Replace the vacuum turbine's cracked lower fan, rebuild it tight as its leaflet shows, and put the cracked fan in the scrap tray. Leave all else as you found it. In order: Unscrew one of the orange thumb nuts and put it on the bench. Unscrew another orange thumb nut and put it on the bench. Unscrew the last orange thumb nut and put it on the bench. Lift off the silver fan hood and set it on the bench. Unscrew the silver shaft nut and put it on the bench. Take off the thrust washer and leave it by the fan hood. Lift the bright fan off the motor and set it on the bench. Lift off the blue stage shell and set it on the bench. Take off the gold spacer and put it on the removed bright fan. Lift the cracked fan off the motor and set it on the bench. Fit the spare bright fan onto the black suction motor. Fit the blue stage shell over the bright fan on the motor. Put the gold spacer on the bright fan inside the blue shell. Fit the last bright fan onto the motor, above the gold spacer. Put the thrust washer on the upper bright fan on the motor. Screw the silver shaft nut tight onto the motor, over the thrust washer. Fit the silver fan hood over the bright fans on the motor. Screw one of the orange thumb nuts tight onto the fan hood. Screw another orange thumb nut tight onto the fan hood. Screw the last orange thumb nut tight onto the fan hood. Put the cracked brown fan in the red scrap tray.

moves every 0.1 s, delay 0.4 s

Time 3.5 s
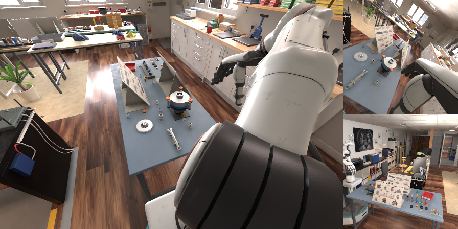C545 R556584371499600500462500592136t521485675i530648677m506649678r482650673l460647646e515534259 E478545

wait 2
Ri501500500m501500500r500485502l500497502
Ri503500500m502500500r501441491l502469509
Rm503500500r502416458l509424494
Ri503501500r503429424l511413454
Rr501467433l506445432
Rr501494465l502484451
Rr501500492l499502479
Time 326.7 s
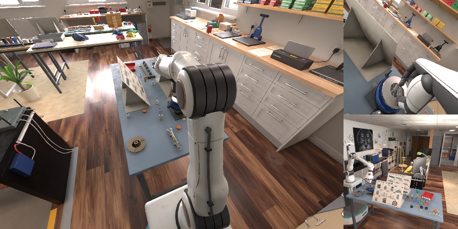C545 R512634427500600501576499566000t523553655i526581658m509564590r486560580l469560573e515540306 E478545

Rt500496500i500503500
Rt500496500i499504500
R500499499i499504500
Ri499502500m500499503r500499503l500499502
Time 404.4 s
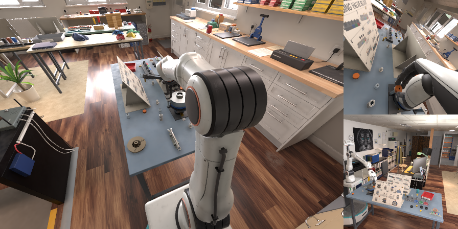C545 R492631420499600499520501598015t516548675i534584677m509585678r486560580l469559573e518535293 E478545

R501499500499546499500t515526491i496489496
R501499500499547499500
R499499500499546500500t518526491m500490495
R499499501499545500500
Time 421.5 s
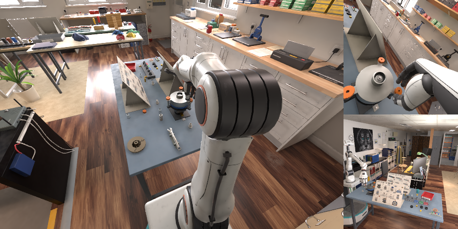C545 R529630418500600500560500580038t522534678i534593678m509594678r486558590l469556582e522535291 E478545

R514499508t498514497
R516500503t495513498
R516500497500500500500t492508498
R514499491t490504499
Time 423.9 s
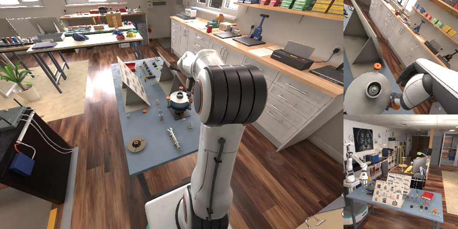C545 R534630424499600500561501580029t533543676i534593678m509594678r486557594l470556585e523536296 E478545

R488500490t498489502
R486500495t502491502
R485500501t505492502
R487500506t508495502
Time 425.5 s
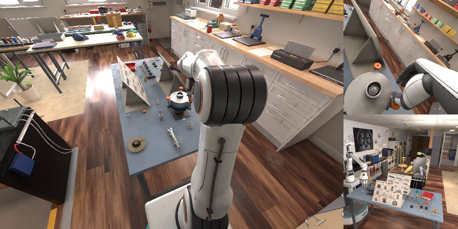C545 R534630424500600499560501580027t527546675i534593678m509594678r486557594l470556585e523536296 E478545

R488499490t500490502
R486500496t502489502
R484500501t506489502
R485500507t509492502
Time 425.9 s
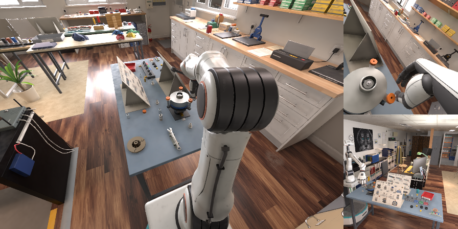C545 R535630419500600500560500580024t517548675i534593678m509594678r486557594l470556585e523534291 E478545

R489501511t511497502
R496501514t510503501
R502500514t507507500
R508499512t504510499
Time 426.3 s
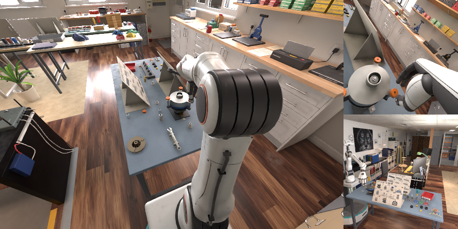C545 R530630418500600500560500580038t513535676i534593678m509594678r486557594l470556585e522535291 E478545

R512498508t501511498
R514499503t498512498
R515499498t494509498
R514499492t491507498
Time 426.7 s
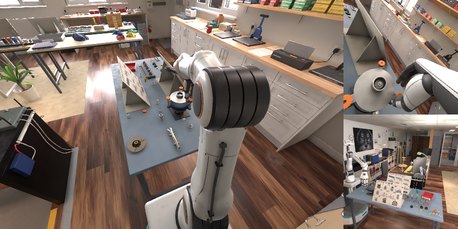C545 R529631423500600499560501580042t526530678i534593678m509594678r486557594l470556585e522536296 E478545

R512499487t488504499
R504500485t489497500
R498500485t492494501
R493500487t494490502
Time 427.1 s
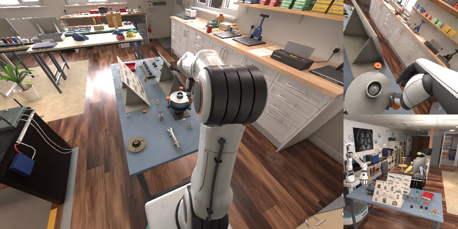C545 R534631424499600500561501580028t532544676i534593678m509594678r486557594l470556585e523536296 E478545

R489499490t498489502
R486500495t501489502
R484500499t505489502
R484500497t508490502
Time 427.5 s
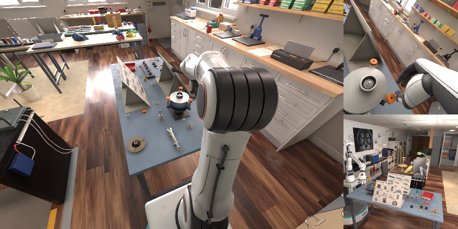C545 R535631419500600500560500580025t517547675i534593678m509594678r486557594l470556585e523534291 E478545

R485500492500499500500t512492503
R492500493500491500500t509499501
R499500496500481500500t502504500
R501500498500476501500t499506499
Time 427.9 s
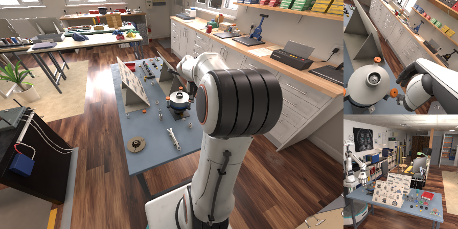C545 R531630417500600500560500580034t512538676i534593678m509594678r486557594l470556585e522534290 E478545

R501499499500475501500
R502499500500477501500
R502499500500479501500
R501499499501480501500
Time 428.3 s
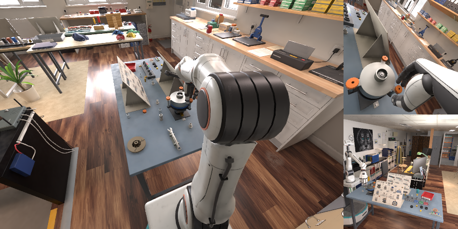C545 R528631415501600499544500590037t523536677i534593678m509594678r486557594l470556585e523533285 E478545

R501499499501480500500
R501499500501481500500
R501499500500487501500
R501499500
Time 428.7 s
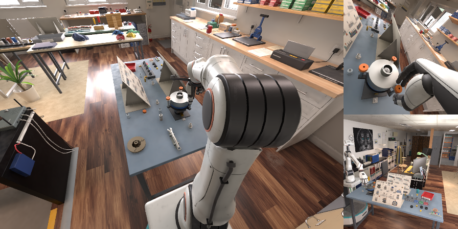C545 R528631415500600499511501599033t521539677i534593678m509594678r486557594l470556585e525533285 E478545

hold
hold
Rt500501500m500498500
Rt500505500i500496500m500495500
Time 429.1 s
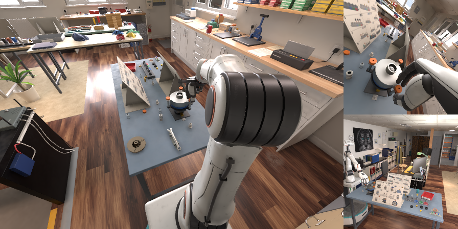C545 R528631415501600499488501599033t521539677i534593678m509594678r486557594l470556585e526534286 E478545

Rm500495500
Rt500505500m500495500
Rt500504500i500496500m500495500
Rt500504500m500495500
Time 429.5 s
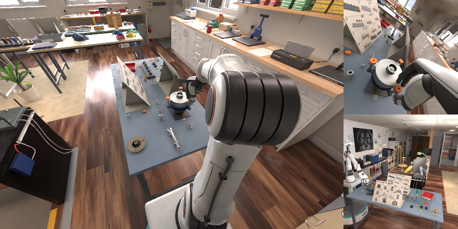C545 R528631415500600499488501599031t521540677i534592678m509592678r486557594l470556585e526534286 E478545

Rt500499500i500496500m500494500
Rt500503499i500499500m500498499
Rt501513496i499495498m499494497r500500497l500500498
Rt502524493i498491497m499490495r500500496l501500496
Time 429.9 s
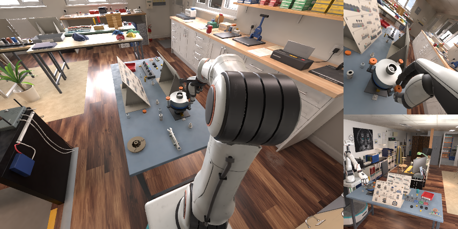C545 R528631415500600499488501599020t521545677i534587678m509586679r486557594l470556585e526534286 E478545

Rt503528491i498489496m499487494r500500496
R500499499500506500500i498489496r500500496l501501496
R500499499500515500500i498488496r500500496l501501496
R500499499501520500500m499487494r500500496
R500499499501520500500r500501496l500501497
R500499500500520500500r499501496l500501497
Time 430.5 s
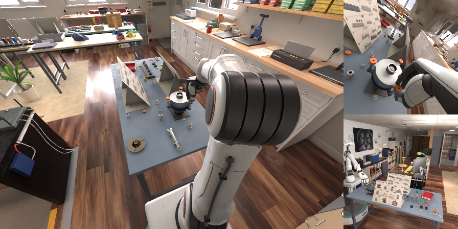C545 R528631415500600499489501599016t522548676i533586677m509585678r486557590l470556581e525534286 E478545

R500499500500522499500
R500499500500524499500m500486494r499501496l500501497
R500499500500525500500
R500499500500526500500
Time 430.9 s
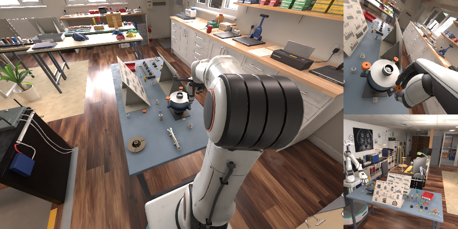C545 R528631415499600500518500598016t519548676i534585677m508585678r487557585l470557577e524533284 E478545

R500499500500530499500t509526491r500502499l500501499
R500499499499538499500
R500499499499544500500
R501499500499548500500t511526491r499502499
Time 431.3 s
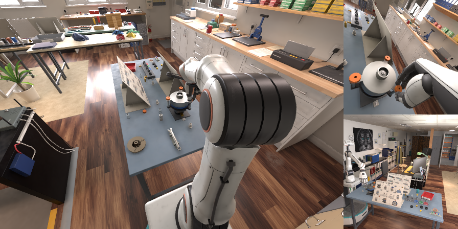C545 R528631415499600500551500586015t517548676i534584677m509585678r486558581l469559573e523534287 E478545

R501499499499549500500
R501499499498549500500
R500499499498548500500t515526491
R500500500499547501500
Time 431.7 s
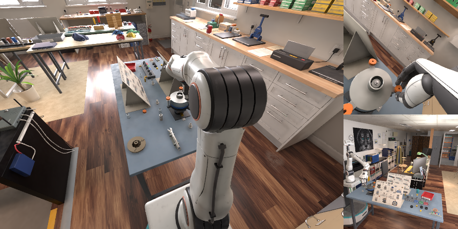C545 R528631415499600501591500542015t516548676i534584677m509585678r486560580l469559573e518538301 E478545

R501500499499546501500t518526491i497488496
R501501501499543501500
R501502501499530501500t520525491i497487495m500492496
R502501502499513501500t511522493i498489496
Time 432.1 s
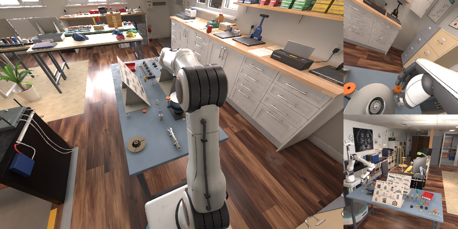C545 R528631415501600502596500472013t513549675i534585677m509583677r485561580l469560573e514548321 E478545

hold
Rt512521494i497486496m499494498
Rt511518495i497487496
Rt505508498i499494498m500497499
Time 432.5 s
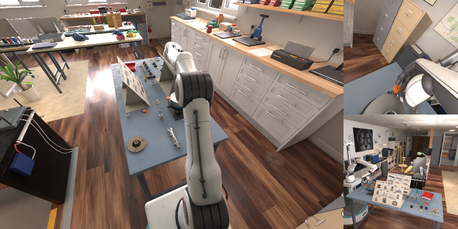C545 R527631415501600501569500428007t512554674i534587678m509577675r485561580l469560572e515558333 E478545

Rt501500500i500501500m501500500
R503501501t501499500m501502500
Rt501498500i500502500m500502500
Rt502498500i500502500m500503500
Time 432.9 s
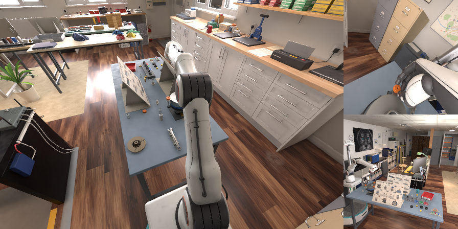C545 R527630415501600500568500427006t510554674i534586678m508577675r485561580l469560572e515558334 E478545

Rt502496500i500504500m500504500
Rt508488502i499509500m501515502r501497504l501497504
Rt511486502i499506500m501518503r500497509l500498504
Rt510489502i499502500m501518503r500499507l501497508
Rt505496501m500505501r500499504l501499504
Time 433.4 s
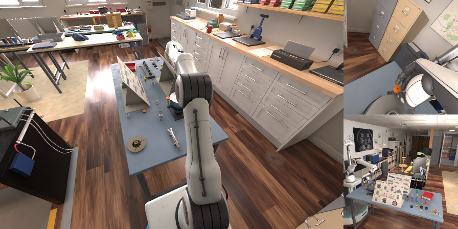C545 R527631415501600500568500427012t509551674i535589678m508579675r485561580l469560572e515558334 E478545

Rm500498500r500500503l501500502
Rt500501500m500496500r500500503l500500502
Rt500501500r500500503
Rr500500503l500500502
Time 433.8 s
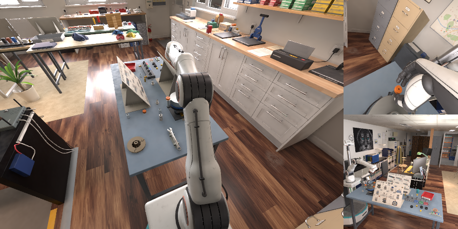C545 R528631415501600500568500427038t521537676i534595678m509598678r486558587l469556579e515558334 E478545

Rr500500503l501500502
R500493499r500500502l501500502
R500484499r500499502
R498480497500498500500l501499502
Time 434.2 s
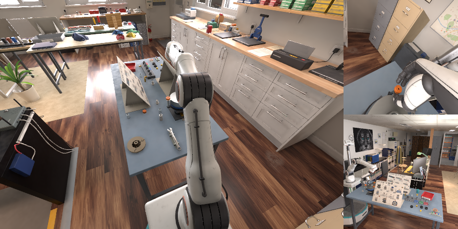C545 R527631415500600500568500427035t521538676i534594678m509595678r486558591l469556582e515558334 E478545

R494483494500496500500
R487490489500492500500
R481497485500488500500
R473504480500484500500
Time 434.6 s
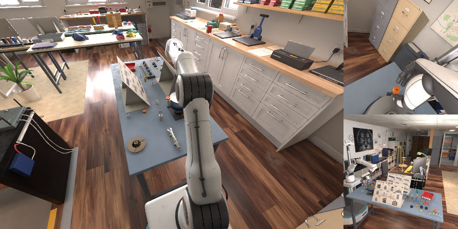C545 R527626415500600500569500428035t521538676i534594678m509595678r486557594l470556584e515557333 E478545

R468511477500481500500
R464514474500479500500
R463515473500478500500
R462515473500477500500
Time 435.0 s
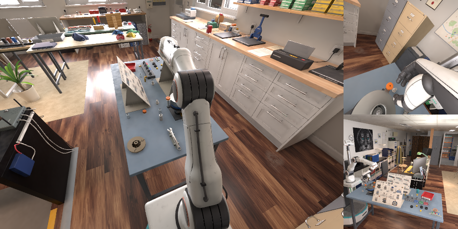C545 R519624409500600500581500441035t521538676i534594678m509595678r486557594l470555585e512550324 E478545

R463515473500477500500
R463515473500478500500
R463516473499478501500
R463516473499477501500
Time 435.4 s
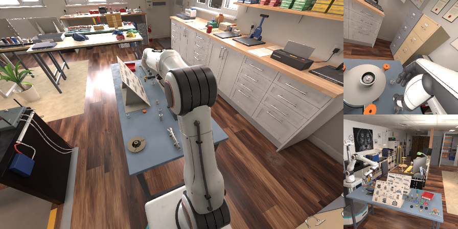C545 R503632397500600501596500472035t521538676i534594678m509595678r486557594l470555585e508542309 E478545

R464515473500478501500
R463515473500478501500
R464515473500478501500
R464516473500477501500
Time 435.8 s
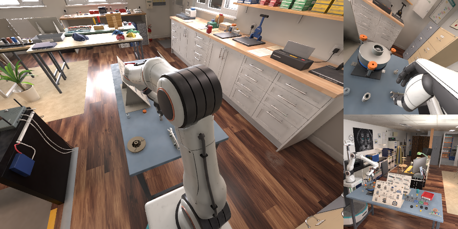C545 R486639386501600500600499506035t521538676i534594678m509595678r486557594l470555585e507538298 E478545

R463516473499477501500
R463516473499478501500
R464516474500478501500
R466514476500479502500
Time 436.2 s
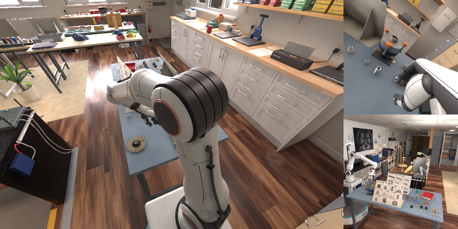C545 R470647374501600501592499540035t521538676i534594678m509595678r486557594l470555585e506536290 E478545

R469513478499481502500
R477510483499485501500
R484506488499490501500
R492503494499494501500
